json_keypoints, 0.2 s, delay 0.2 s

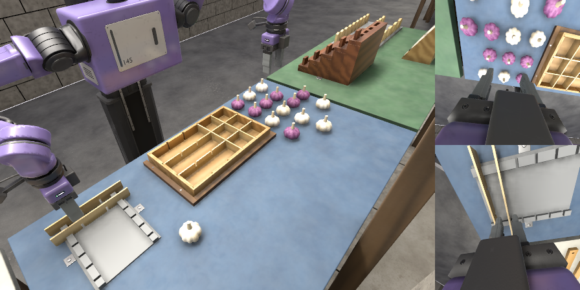R 415 -433 73, 0 0 -100, 100 1 0, 22. L 442 328 172, 0 0 -100, 2 -100 0, 60. Base. Camera 933 -426 582, -55 51 -66, 71 70 -5
{"right": {"points": [414.4, -433.8, 192.6, 393.7, -433.5, 72.6, 435.5, -433.2, 72.7]}, "left": {"points": [441.4, 328.1, 292.3, 442.3, 288.0, 172.3, 441.1, 368.0, 172.2]}, "base": [0.0, 0.0, 0.000]}

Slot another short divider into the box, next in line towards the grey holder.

{"right": {"points": [414.3, -429.4, 189.6, 393.7, -429.4, 69.6, 435.5, -429.2, 69.7]}, "left": {"points": [441.4, 328.3, 292.2, 442.3, 288.2, 172.2, 441.1, 368.2, 172.2]}}
